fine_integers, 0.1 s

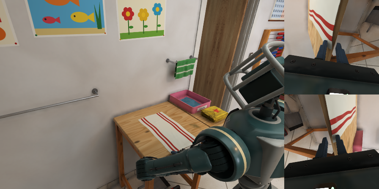R 349 -122 -5, 89 1 -45, 45 1 89, 24. L 355 106 -5, 91 0 -42, -42 -1 -91, 25. Base. Camera -165 665 762, 77 -47 -43, -52 -85 1
34864,-12201,-524,15313,15528,9520,2387,35511,10596,-504,-15315,15181,-9727,2519,0,0,0

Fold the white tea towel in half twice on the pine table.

35164,-12200,276,15313,15530,9514,1587,35720,10696,16,-15437,15302,-9617,1619,-1,4,1
